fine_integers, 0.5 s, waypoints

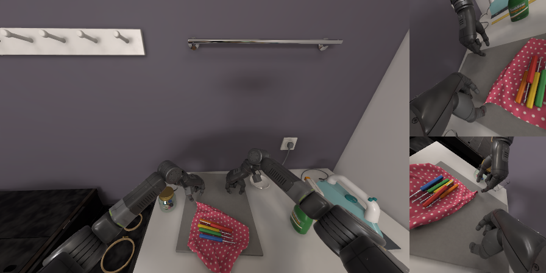R 575 -124 284, -2 -14 -99, 17 98 -14, 19, tips 15 23 124, 15 71 125, 6 43 74, -10 40 66, -21 39 60. L 542 62 284, 0 0 -100, -66 75 0, 19, tips 15 -23 124, 15 -71 125, 6 -43 74, -10 -40 66, -21 -39 60. Base. Camera 96 4 821, 89 4 -45, 4 -100 0
57505,-12426,28397,-2690,-31130,2183,1880,1465,2320,12426,1517,7088,12538,649,4311,7396,-978,3999,6582,-2092,3883,5974,54234,6213,28388,10998,-29421,31,1915,1505,-2301,12449,1477,-7105,12526,643,-4327,7442,-977,-4018,6623,-2137,-3899,5970,0,0,0

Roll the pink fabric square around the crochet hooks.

53311,-12222,29699,-11227,-28760,2058,2085,1474,2156,12424,1509,7240,12535,642,4280,7369,-987,4081,6495,-2067,3873,5977,54122,6187,28387,11005,-29421,27,2117,1514,-2140,12446,1468,-7255,12523,636,-4367,7445,-979,-4018,6623,-2076,-3909,5925,9,-3,0
